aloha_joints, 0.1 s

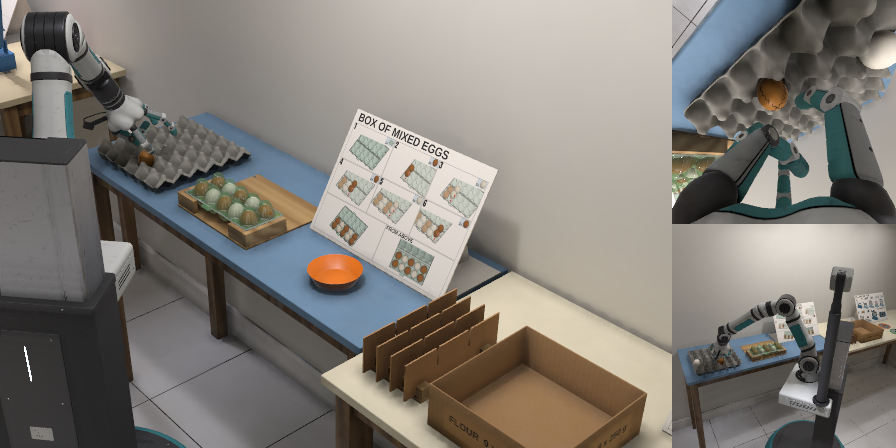R joints -11 20 106 -36 41 77, 650 16 88, 37 -32 -87, 66 -57 49, 103, tips 0 28 100, 33 -11 147, 44 61 147, -45 61 147, -33 -11 147. Torso joints 506. Base. Camera -1527 -776 1137, 86 12 -50, 14 -99 0
[-0.192, 0.341, 1.857, -0.636, 0.713, 1.346, 0.65, 0.000, 0.028, 0.100, 0.033, -0.011, 0.147, 0.044, 0.061, 0.147, -0.045, 0.061, 0.147, -0.033, -0.011, 0.147, 0.506, 0.000, 0.000, 0.000]

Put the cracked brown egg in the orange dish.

[-0.190, 0.370, 1.870, -0.666, 0.677, 1.380, 0.65, 0.000, 0.028, 0.101, 0.033, -0.011, 0.147, 0.044, 0.060, 0.147, -0.044, 0.061, 0.147, -0.032, -0.011, 0.147, 0.506, 0.000, 0.000, 0.000]
